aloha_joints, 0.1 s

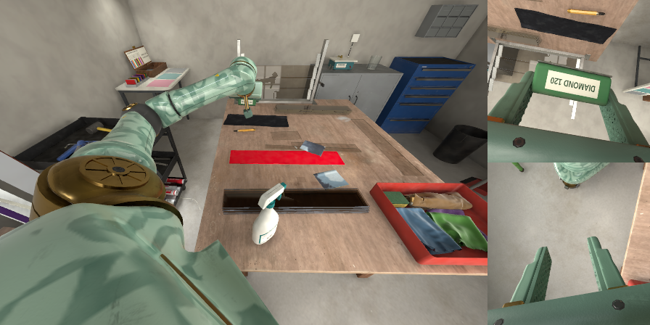R joints 107 35 -95 85 162 -132 -58, 459 -201 365, -31 0 -95, 35 93 -12, 41. L joints 58 73 -39 103 65 -100 -87, 536 559 402, 59 55 -59, -68 74 1, 69. Torso joints 391. Base. Head 50 42. Camera 102 64 655, 48 57 -67, 77 -64 0
[1.006, 1.270, -0.676, 1.806, 1.140, -1.754, -1.513, 0.63, 1.861, 0.619, -1.663, 1.482, 2.826, -2.303, -1.020, 0.37, 0.391, 0.000, 0.000, 0.000, 0.872, 0.734]

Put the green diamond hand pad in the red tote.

[1.012, 1.265, -0.680, 1.926, 1.234, -1.867, -1.415, 0.59, 1.862, 0.620, -1.662, 1.483, 2.826, -2.303, -1.020, 0.37, 0.391, 0.000, 0.000, 0.000, 0.872, 0.734]
